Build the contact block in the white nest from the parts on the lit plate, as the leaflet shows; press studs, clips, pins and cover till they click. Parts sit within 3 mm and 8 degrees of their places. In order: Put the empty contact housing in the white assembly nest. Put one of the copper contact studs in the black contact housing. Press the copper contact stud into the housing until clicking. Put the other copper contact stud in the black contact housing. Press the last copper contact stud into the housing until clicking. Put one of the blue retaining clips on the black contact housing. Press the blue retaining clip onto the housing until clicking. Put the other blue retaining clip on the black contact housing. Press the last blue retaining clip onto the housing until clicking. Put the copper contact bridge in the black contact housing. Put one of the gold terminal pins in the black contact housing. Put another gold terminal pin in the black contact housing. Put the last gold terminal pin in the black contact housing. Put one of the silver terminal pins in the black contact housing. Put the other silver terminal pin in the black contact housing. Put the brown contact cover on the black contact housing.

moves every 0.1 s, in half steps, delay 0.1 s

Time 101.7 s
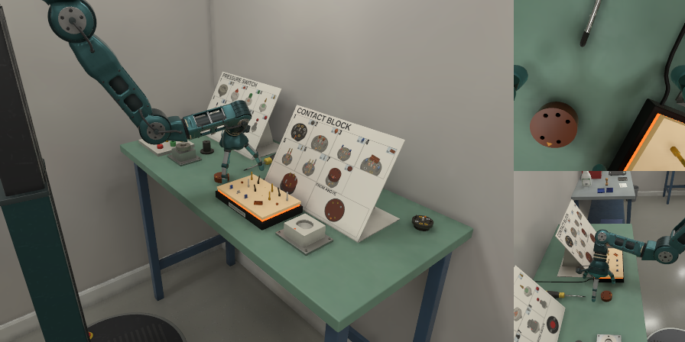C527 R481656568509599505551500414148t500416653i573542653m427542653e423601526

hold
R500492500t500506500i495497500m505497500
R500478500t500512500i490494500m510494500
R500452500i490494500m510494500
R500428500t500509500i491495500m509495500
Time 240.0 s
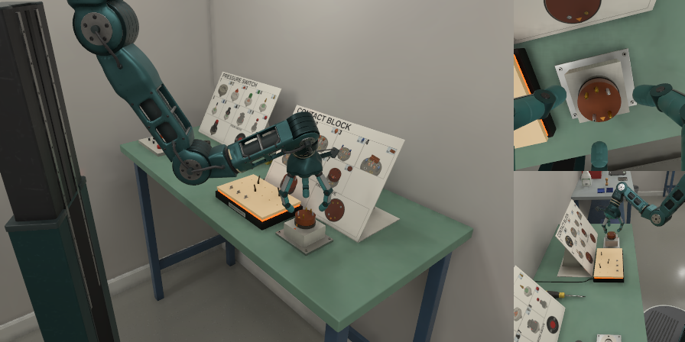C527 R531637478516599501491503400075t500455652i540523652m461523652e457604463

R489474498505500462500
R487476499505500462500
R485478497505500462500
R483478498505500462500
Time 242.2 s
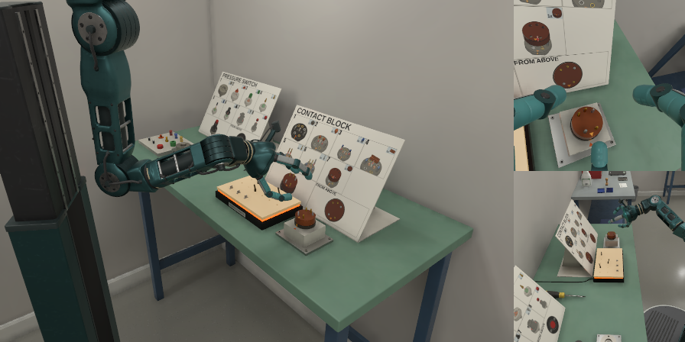C527 R524621477581557509499518402075t500455652i540523652m461523652e415611466

done
